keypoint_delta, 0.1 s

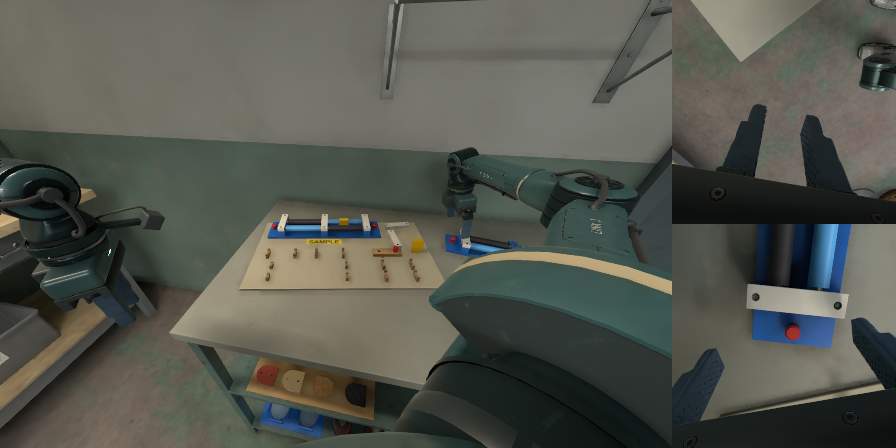R 389 404 594, 22 97 0, -4 1 -100, 106. L -338 316 223, -1 100 0, 51 0 -86, 30. Base. Head -40 34. Camera 1286, 0 56 83, 100 0 0

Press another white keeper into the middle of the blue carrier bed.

R472501509462500511537500520 L500500500 B500500500 E500500
